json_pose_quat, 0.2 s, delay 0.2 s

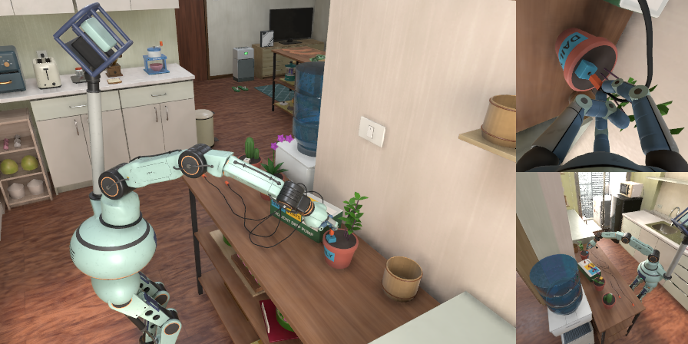R 603 -537 167, 70 -7 -71, 71 -8 70, 16, tips 0 28 101, 9 3 144, -9 4 145. Base. Camera -181 -1401 1017, 42 77 -48, 88 -48 1
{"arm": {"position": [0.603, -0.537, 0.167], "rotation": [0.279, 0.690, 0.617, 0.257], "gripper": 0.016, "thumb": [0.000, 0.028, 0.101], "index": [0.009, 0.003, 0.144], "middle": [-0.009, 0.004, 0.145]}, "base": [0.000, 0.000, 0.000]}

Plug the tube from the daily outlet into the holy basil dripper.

{"arm": {"position": [0.601, -0.537, 0.158], "gripper": 0.001, "index": [0.001, 0.003, 0.141], "middle": [-0.001, 0.003, 0.141]}}
